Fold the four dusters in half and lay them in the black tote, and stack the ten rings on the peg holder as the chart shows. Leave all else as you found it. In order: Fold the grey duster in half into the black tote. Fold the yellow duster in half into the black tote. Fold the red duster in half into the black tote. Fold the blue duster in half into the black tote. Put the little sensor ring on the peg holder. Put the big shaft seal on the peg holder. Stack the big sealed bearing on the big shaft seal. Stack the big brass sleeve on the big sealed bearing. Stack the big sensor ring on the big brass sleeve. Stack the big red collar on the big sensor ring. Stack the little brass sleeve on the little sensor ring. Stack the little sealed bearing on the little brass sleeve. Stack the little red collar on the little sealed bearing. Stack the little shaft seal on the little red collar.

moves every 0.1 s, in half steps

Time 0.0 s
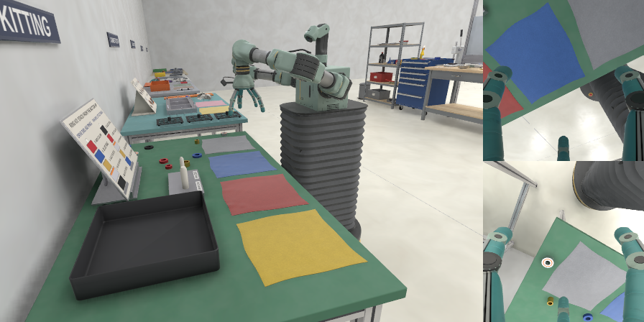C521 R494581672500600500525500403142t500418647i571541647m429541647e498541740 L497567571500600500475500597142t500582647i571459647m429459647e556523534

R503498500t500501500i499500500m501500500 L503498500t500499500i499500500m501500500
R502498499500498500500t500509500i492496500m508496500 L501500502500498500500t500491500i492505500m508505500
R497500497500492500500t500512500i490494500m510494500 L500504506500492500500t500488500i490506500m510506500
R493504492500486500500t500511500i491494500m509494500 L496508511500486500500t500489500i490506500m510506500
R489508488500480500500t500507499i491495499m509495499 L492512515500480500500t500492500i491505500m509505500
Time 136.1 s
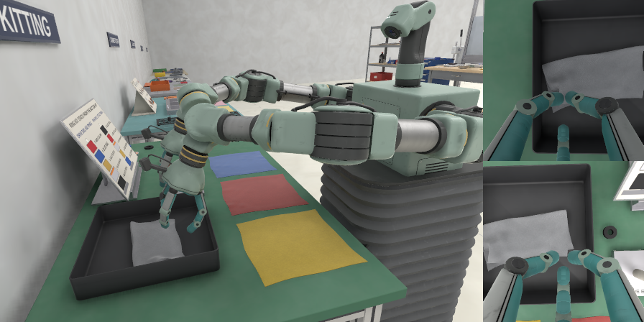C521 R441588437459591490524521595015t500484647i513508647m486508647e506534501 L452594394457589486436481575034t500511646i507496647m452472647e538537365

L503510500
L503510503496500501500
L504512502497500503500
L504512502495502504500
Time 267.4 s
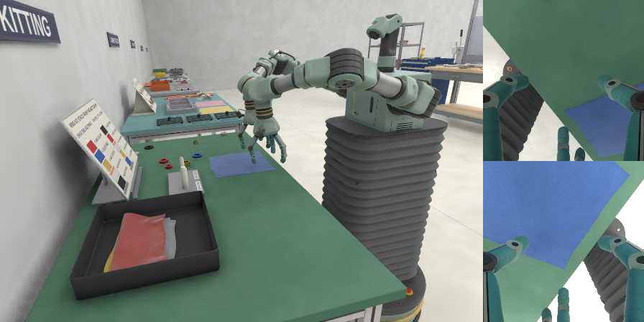C521 R510598547510599502597490523103t500440647i552530646m448530647e537521602 L520598506511599502403511477103t500559647i551470646m448470647e570520464

B471446501
B473450500
B475455500
B479460501
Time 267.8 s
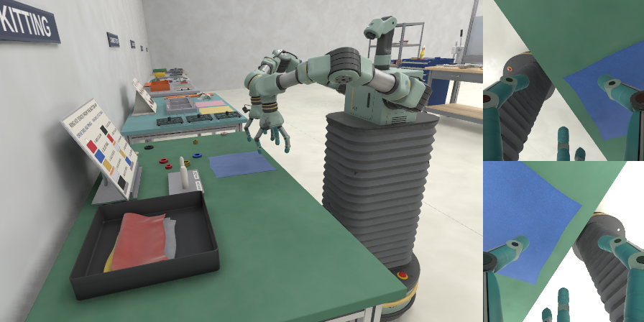C521 R517598570510599502597490523103t500440647i552530646m448530647e544521626 L527598529511599502403511477103t500559647i551470646m448470647e577520488

B482466501
B485472500
B488479500
B492485500
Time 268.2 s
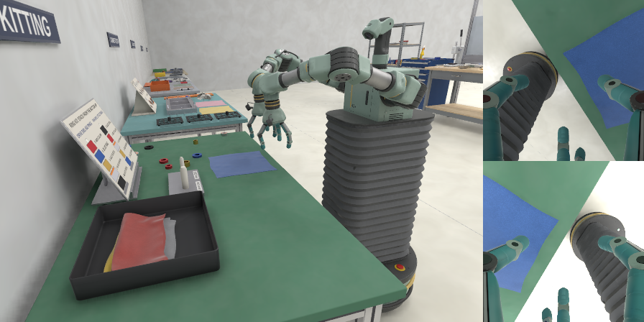C521 R520598582510599502597490523103t500440647i552530646m448530647e547521639 L530598541511599502403511477103t500559647i551470646m448470647e581520501

B496492500
hold
hold
hold
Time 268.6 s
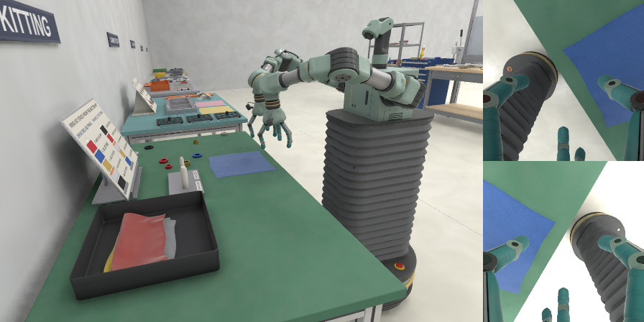C521 R520598583510599503597490523103t500440647i552530646m448530647e548521641 L530598542511599502403511477103t500559647i551470646m448470647e581520503

hold
hold
hold
hold
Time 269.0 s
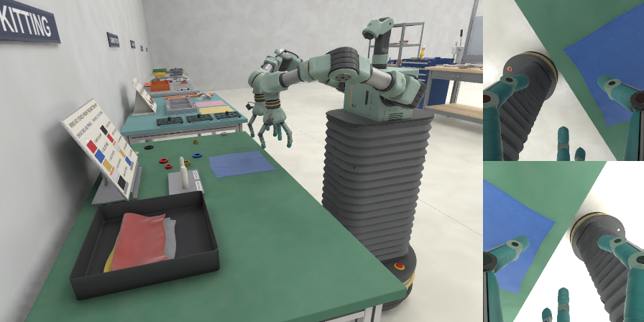C521 R520598583510599502597490523103t500440647i552530646m448530647e548521642 L530598542510599502403511477103t500559647i551470646m448470647e581520503

hold
hold
hold
hold
R502504499 L503504500
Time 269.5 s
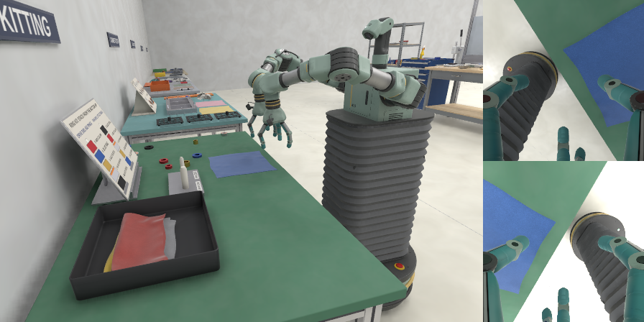C521 R520598583510599503597490523103t500440647i552530646m448530647e548521642 L530598542511599502403511477103t500559647i551470646m448470647e581520503

R500510497 L500510497
R499522493 L499520493
R496528490 L498528491
R497538487500502500500 L496538490500502500500
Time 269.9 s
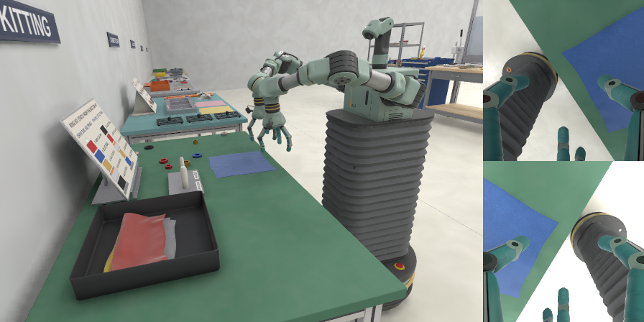C521 R519603582510599503597490523103t500440647i552530646m448530647e547523640 L529603541511599502403511477103t500559647i551470646m448470647e581523503

R495544486 L495544488
R495544486 L495544488
R495540488 L495540491
R498534491 L498534494500500503500
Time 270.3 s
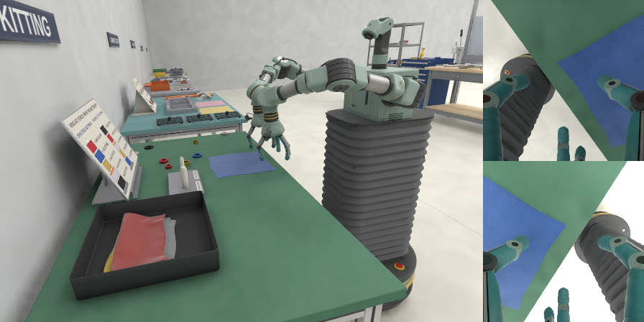C521 R518611579510599503597489523103t500440647i552530646m448530647e545529637 L528611539511599502403511478103t500559647i551470646m448470647e579528502

R499530496 L500530497
R502522499 L502522499
R503516500500502500500 L503514500
R503508500 L503508500
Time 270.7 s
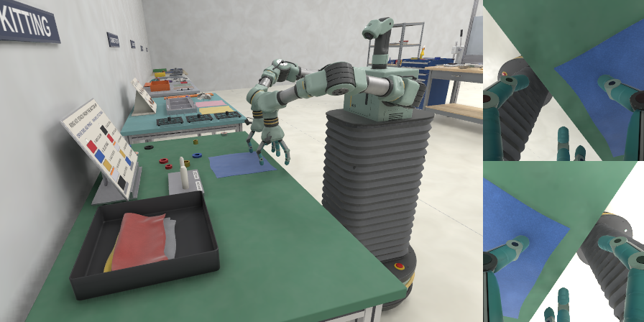C521 R518615578510599503597489522103t500440647i552530646m448530647e545533635 L528615539510599502403510478103t500559647i551470646m448470647e578531502

R503504500
L503502500
hold
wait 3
R501500502 L503500500
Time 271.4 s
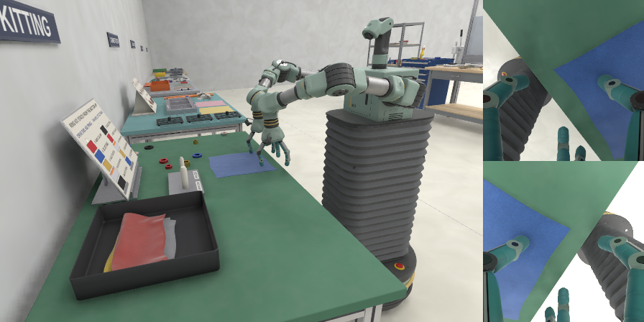C521 R518616578510599503597489522103t500440647i552530646m448530647e544533635 L528616538510599502403510477103t500559647i551470646m448470647e578532502

R501502502 L503502500
R503504500 L503504500
R504504502 L501504502
R504504502 L503504503
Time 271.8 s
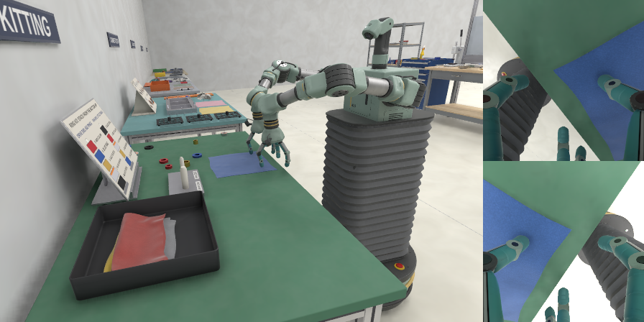C521 R518617578510599503597489522103t500440647i552530646m448530647e544534635 L528617538510599502403510477103t500559647i551470646m448470647e578532502

R503504503 L504504502
R501504502 L504504502
R501504502 L503504500
hold
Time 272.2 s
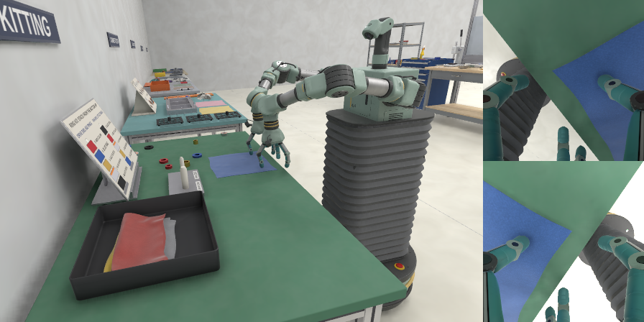C521 R518618578510599502597490522103t500441647i552530646m448530647e544535635 L528618539509600502403510477103t500559647i551470646m448470647e578533502

hold
R504502502 L503502500
R507504502 L506502500
R510504502 L508504501t500501500
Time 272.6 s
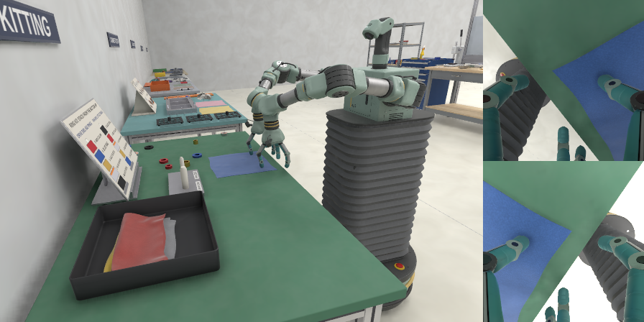C521 R518618578509600502597490522103t500440647i552530646m448530647e544535635 L528618539509600502403509477103t500560647i551470646m448470647e578533501

R513502502 L513504502
R517502504 L515504502
R520502504t500502500 L520502504
R524502506t500504500 L524502506t500496501
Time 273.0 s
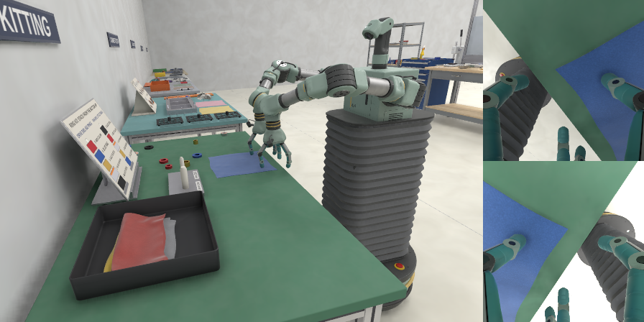C521 R520618579509600502597491522106t500436646i552530646m448530647e544534637 L529618539508600502403508478107t500565646i551470646m448470647e579532500

R525502507 L527502506t500494501
R525502507t500507500 L527504506t500492501
R525502507 L525504505t500491501
R524504506t500508501 L525504505t500490501
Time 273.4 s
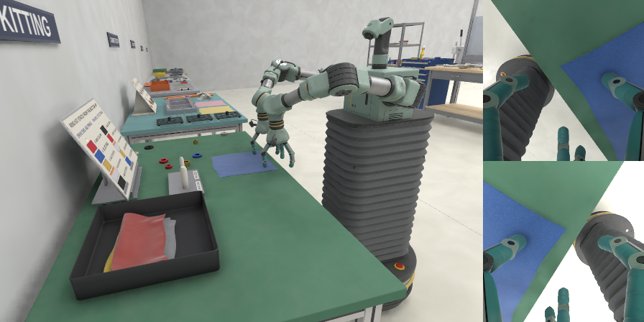C521 R523618579509600502597491522105t500437646i552530646m448530647e544533639 L533618540508600502403508478106t500565646i551470646m448470647e580531499

R524502506 L527504506t500490501
R525504507t500508501 L527504506t500489500
R527504506t500509501 L527504506
R525504507t500509501 L527504506t500490500
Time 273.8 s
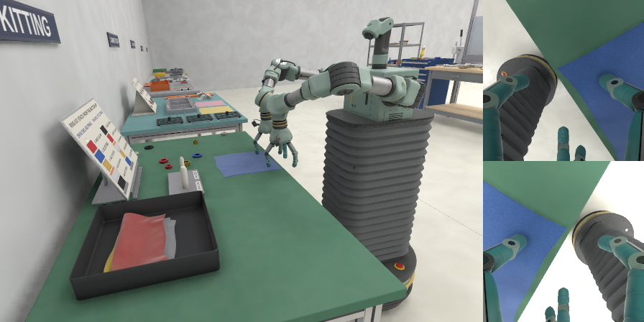C521 R526618580508600502597491522105t500437646i552530646m448530647e544532640 L536618541508600502403508478104t500561646i551470646m448470647e581531497

R525504507t500510501 L527504506t500491501
R526504509t500510501 L525504505
R528504508 L525504505
R528504508 L527504506
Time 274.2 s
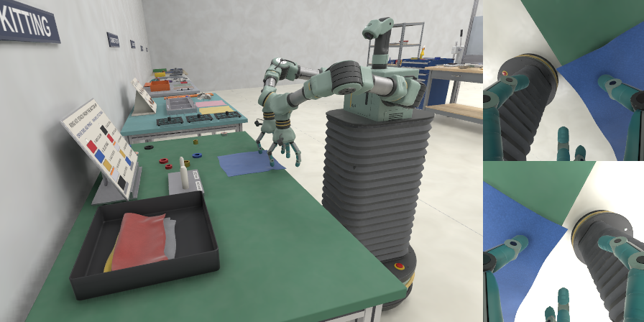C521 R529618581508600502597492522104t500439647i552530646m448530647e544531642 L539618541508600502403508477103t500560647i551470646m448470647e582530496

R527504506t500509500 L528504505
R525504507 L528504505
R525504507t500509500 L527506506
R525504507 L525506505
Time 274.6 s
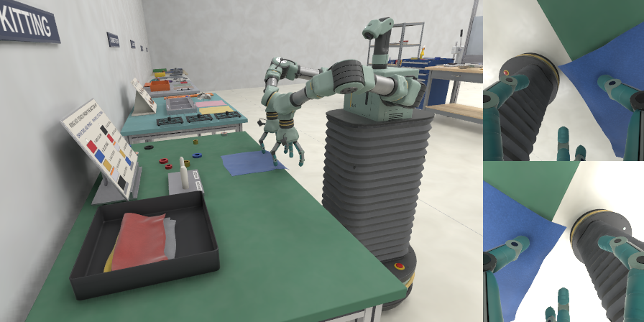C521 R533618582508600502597492522103t500441646i552530646m448530647e545531643 L543618542508600502403508478103t500559647i551470646m448470647e583529495

R524504506 L524504506
R521504506t500507501 L522504504
R517502504
R514502504t500507501 L513504502
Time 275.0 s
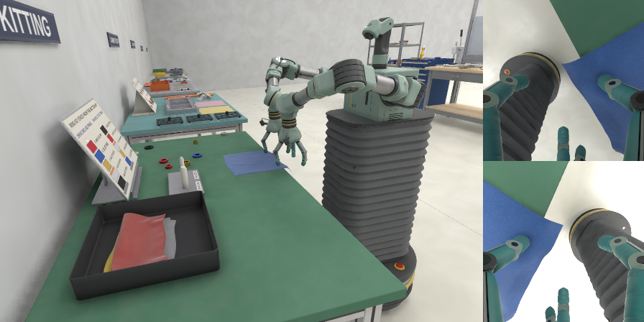C521 R535618582508600502597492522103t500441647i552530646m448530647e545530644 L545618543508600502403508477103t500559647i551470646m448470647e583529494

hold
hold
Rt500506500 Lt500493500
hold
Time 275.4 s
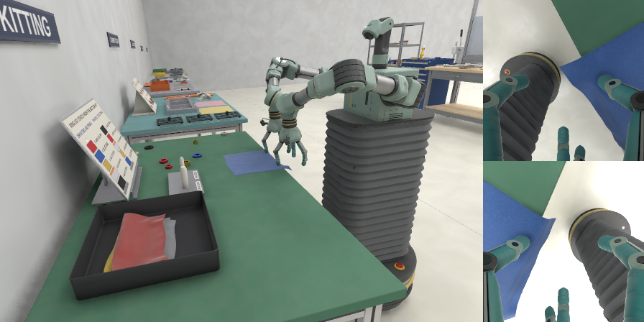C521 R536618582508600502597491522103t500441647i552530646m448530647e545530644 L546618543508600502403508477103t500559647i551470646m448470647e583529494

hold
hold
Lt500494501
Lt500495501
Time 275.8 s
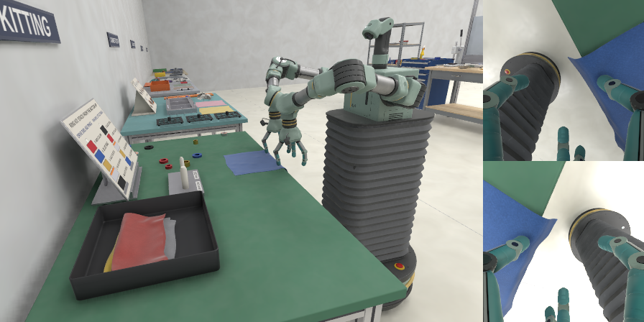C521 R536618582509600502597491522103t500441647i552530646m448530647e545530644 L546618543508600502403508477103t500559647i551470646m448470647e583529494

Rt500505500 L508506501
L508506501t500495500
hold
Lt500495500
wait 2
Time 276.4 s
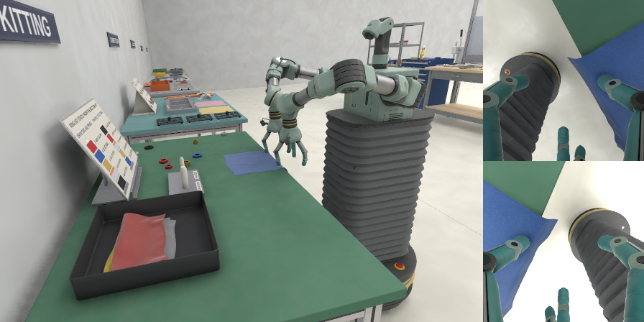C521 R536618582509600502597491522103t500441646i552530646m448530647e545530644 L546618543508600502403508478103t500559647i551470646m448470647e583529494

R505502503500500500500 L506502500500502497500
R505500503500500503500 L506500500500502500500
R503498503498500507500 L504500499497500505500
R501498502498500513500t500503500 L503500500495500512500t500496500
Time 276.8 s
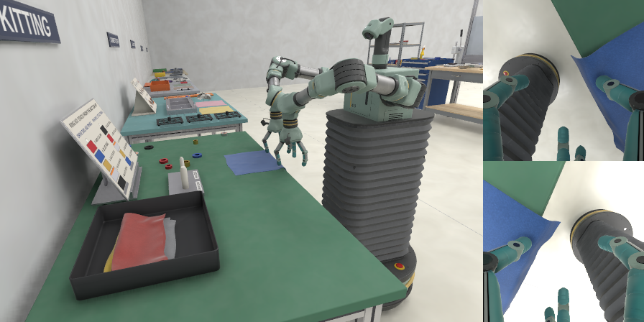C521 R536618582505600501597495522100t500445647i552530646m448530647e545530644 L546619542505600501403505478101t500556647i551470646m448470647e584528493

R497500500494500521500 L500500500493500519500t500498500
R496502501494500527500t500496500 L496502498494500527500t500502500
R494508500494500532500 L496508498494500529500t500504500
R494514500492500533500t500496500 L496514498492500533500t500504500
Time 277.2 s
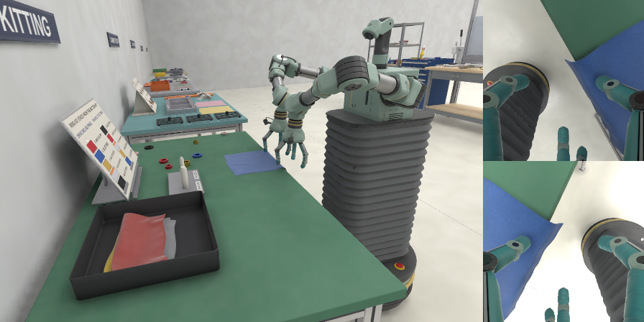C521 R534620582488599498597513522102t500442647i552530646m448530647e545527645 L545620542489599497403488478102t500558647i551470646m448470647e585527493

R495516497492500533500 L496518498492500533500
R494518500492500533500 L494518500492500536500
R494518500492500536500 L494518500492502536500t500501500
R494518500492500536500 L494518500492502536500
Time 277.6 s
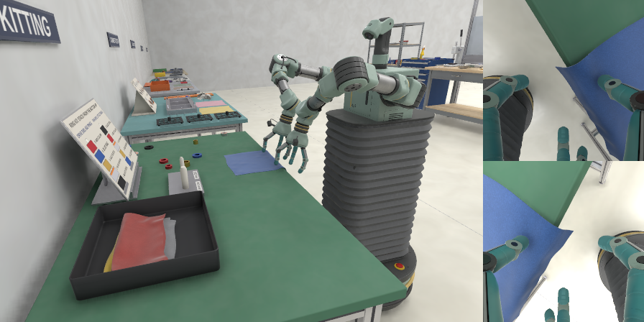C521 R532623582466594493591535521103t500440647i552530646m448530647e545527644 L543623541466594492408465480103t500560647i551470646m448470647e584527493

R496518498492500536500 L494518500492500533500
R493518498492500533500 L494518500492500533500
R493516498492500531500e496520469 L494516500494500532500e483524517
R493514498494500527500 L493514501495500528500
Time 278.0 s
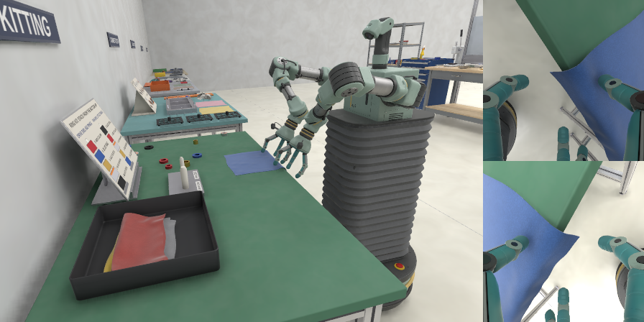C521 R530627581447584488582554518103t500440647i552530646m448530647e545530639 L541627541448584488418446482103t500560647i551470646m448470647e582531495

R493510498494500521500 L492510499496500522500
R490508498496500517500 L490506498496500514500
R487504498 L490504498497500508500
R487502498 L487500498
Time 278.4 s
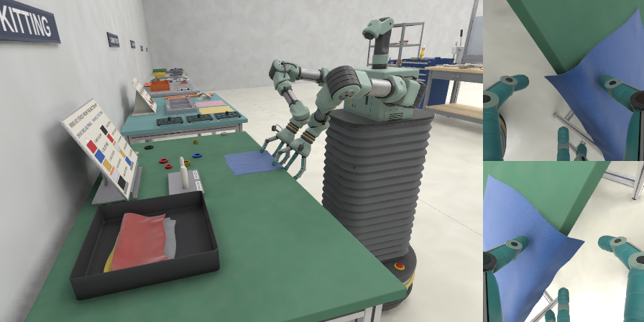C521 R528628581440579487577562517103t500440647i552530646m448530647e544533636 L538628541441579486423439483103t500560647i551470646m448470647e580534497

R487498498 L486500496e498502501
R487498498 L485498498
R485498498 L485498498
R485498498 L485498498
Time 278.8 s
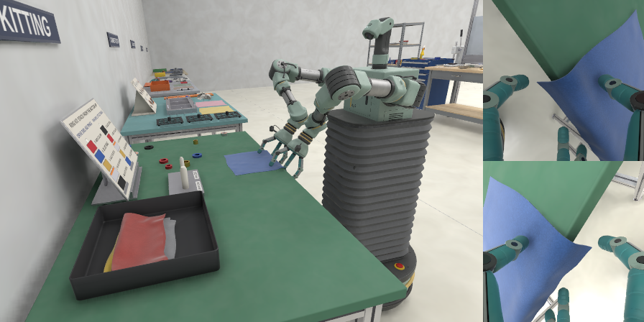C521 R525628580440579487577562517103t500440647i552530646m448530647e544534636 L535629540441579486423439483103t500560647i551470646m448470647e580534498

R485498498 L486498496
R489498499 L489498496
R492498499 L493496498
R496496498 L494496500
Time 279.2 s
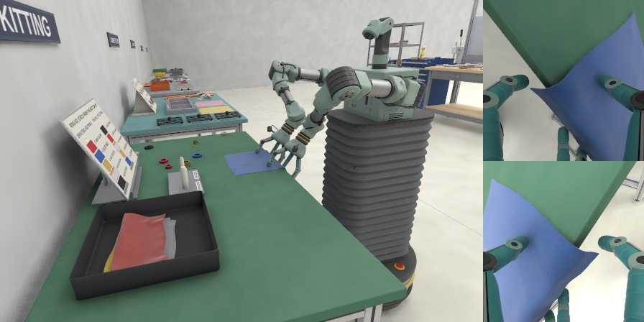C521 R522629579440579487577561517103t500440647i552530646m448530647e544534637 L533629539441579486423439483103t500560647i551470646m448470647e580535497

R499496498
hold
hold
R501498502
L503498500
hold
hold
R501498502
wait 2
R500496500500500503500t500506500i495497500m505497500 L500494503500500503500t500495500i495503500m504502500
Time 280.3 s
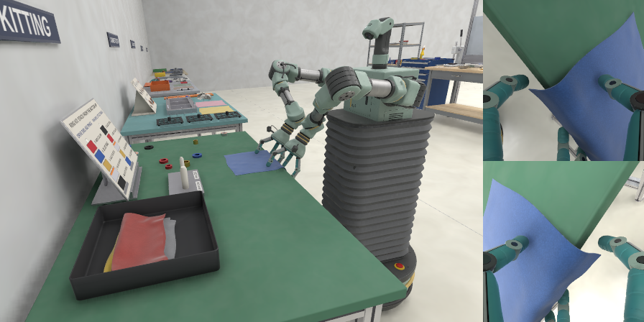C521 R522629579440579487577562517103t500440647i552530646m448530647e544534637 L532629539441579486423439483103t500560647i551470646m448470647e580535497

R502494499 L500492503500500506500
R503492500500498503500 Li495503500m504502500
R506492500i495497500m505497500 L504492502t500498500i495503500m504503500
R505492503 L504492502i495503500
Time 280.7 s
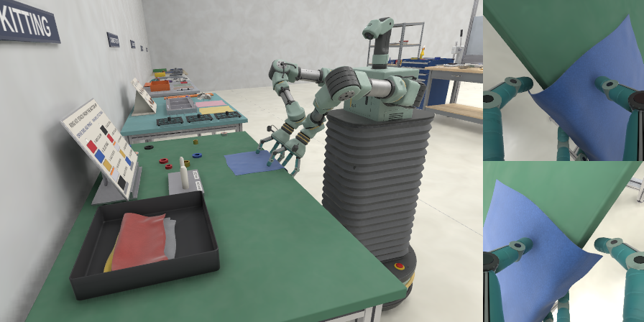C521 R522628579439578486576563518091t500446647i546527646m454527646e544534637 L532628539439578486424437483092t500555647i546473646m453472647e580535497

R504492502t500501500i496497500m504497500 L504490502t500498500i496503500m504503500
R504492502t500502500i496497500m504497500 L504492502t500497500i496503500m504502500
R504492502t500504500i496497500m504498500 L504492502t500496500i496503500m504502500
R507492502t500505500i496498500m505498500 L506492500t500496500i496502500m504502500
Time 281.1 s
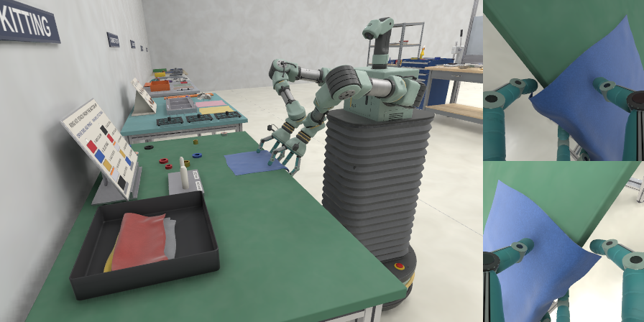C521 R522627579439578486576563518082t500448647i541523646m459524646e544533637 L533627540439578486424437483083t500552647i541477646m457475647e580534497

R507492502t500505500i496498500m504498500 L507490502t500495500i496502500m504503500
R507492502t500505500i496498500m504498500e502492496 L507490502t500495500i496502500m504503500
R507490502t500505500i496498500m504497500 L507492502t500495500i496502500m504503500
R507490502t500505500i496498500m504497500 L507492502t500495500i496502500m505502500
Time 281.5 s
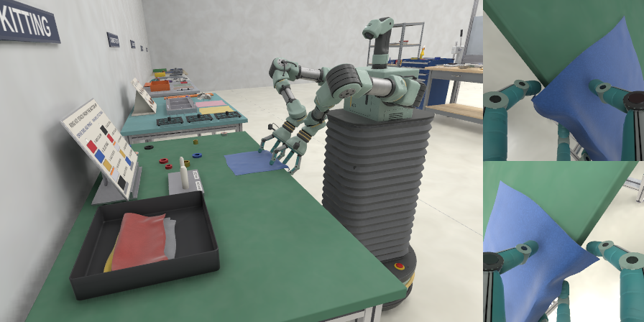C521 R523626580439578486576563518071t500455647i537521646m463521647e545531637 L533625540439578486424437483072t500546647i536479646m462478647e580533497

R507492502t500505500i496498500m504498500 L508492503t500495500i496502500m505502500e502494499
R507492502t500505500i496498500m504498500 L508490503t500495500i496502500m505502500e501492502
R508490503t500505500i496498500m504498500 L508490503t500495500i496502500m505503500e501494502
R508490503t500505500i496498500m504498500 L507490502t500495500i496503500m505503500e502494499
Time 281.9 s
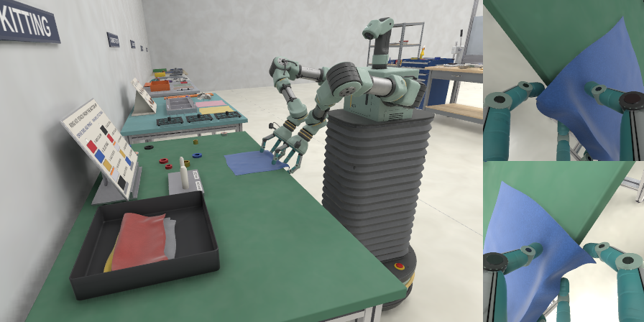C521 R524624580439578486576563518060t500461647i533519647m468519647e545530637 L535624540439578486424437483060t500540647i532481647m467481647e581531497

R510490502t500505500i496497500m504498500 L508492503t500495500i496503500m505503500e500496500
R508492501t500505500i496497500m504498500 L510492502t500495500i496502500m505503500e502496496
R508492501t500505500i496498500m504497500 L510492502t500495500i496502500m505503500e502496499
R507492502t500505500i496498500m504497500 L507492502t500495500i496502500m505503500e502496499
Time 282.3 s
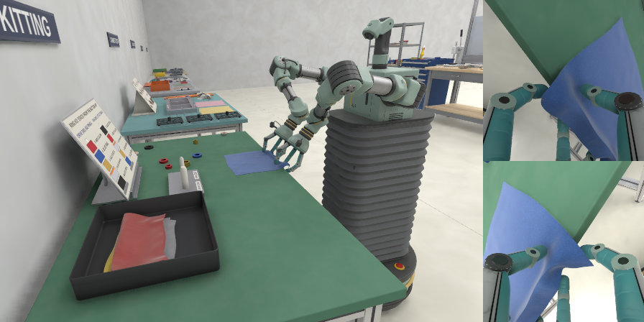C521 R525623580439578486576563518048t500467647i528516647m472516647e545529637 L536623540439578486424437483048t500533647i527484647m473484647e581530497

R507490502t500505500i496498500m504497500 L507490502t500495500i496502500m505503500
R507490502t500505500i496498500m504498500 L507490502t500495500i496502500m505503500
R507490502t500505500i496498500m504498500 L507490502t500495500i496502500m505503500
R507492502t500505500i496498500m505498500 L506492500t500495500i496503500m505503500
